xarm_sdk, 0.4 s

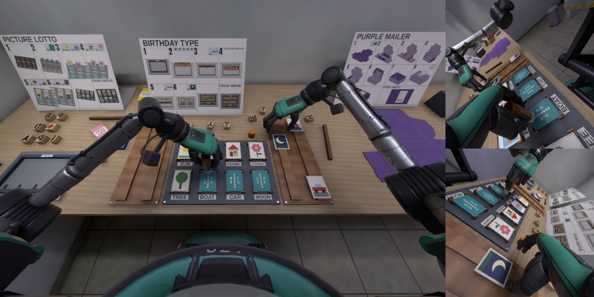R 525 -218 60, 0 1 -100, 0 100 1, 65, tips 15 7 124, 24 87 125, 6 87 125, -10 40 66, -22 39 59. L 357 51 82, 0 1 -100, 0 100 1, 18, tips 15 -31 124, 23 -65 125, 6 -63 125, -10 -43 55, -22 -42 50. Base. Head 0 48. Camera 127 0 494, 57 0 -82, 0 -100 0
right.set_servo_cartesian([525.0, -217.8, 60.2, 179.7, 0.0, -179.8])
right.set_gripper_position(580)
right.move_thumb(15.0, 6.7, 124.3)
right.move_index(23.8, 86.9, 125.4)
right.move_middle(6.1, 87.4, 125.1)
right.move_ring(-9.8, 40.1, 65.9)
right.move_little(-21.6, 39.2, 59.2)
left.set_servo_cartesian([357.0, 51.3, 81.7, 179.6, -0.2, 179.9])
left.set_gripper_position(163)
left.move_thumb(14.5, -30.7, 124.1)
left.move_index(22.8, -65.3, 125.0)
left.move_middle(5.8, -62.9, 125.0)
left.move_ring(-9.9, -43.2, 55.5)
left.move_little(-21.8, -42.0, 50.4)
base.move(0.0, 0.0, 0.0)
head.move(0.1, 48.4)

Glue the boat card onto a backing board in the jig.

right.set_servo_cartesian([576.3, -299.7, 57.7, 179.5, -0.1, -179.5])
right.move_thumb(15.1, 6.6, 124.3)
right.move_index(23.7, 86.4, 125.4)
right.move_middle(6.1, 87.4, 125.4)
right.move_ring(-9.8, 40.3, 66.0)
right.move_little(-21.4, 39.2, 59.2)
left.set_servo_cartesian([356.6, 51.6, 81.6, 179.8, -0.1, 179.8])
left.set_gripper_position(28)
left.move_thumb(16.8, -56.5, 114.2)
left.move_index(20.8, -50.4, 120.1)
left.move_middle(5.6, -50.4, 119.4)
left.move_ring(-10.3, -42.8, 55.7)
left.move_little(-21.3, -41.7, 51.0)
base.move(-0.1, 0.0, 0.0)
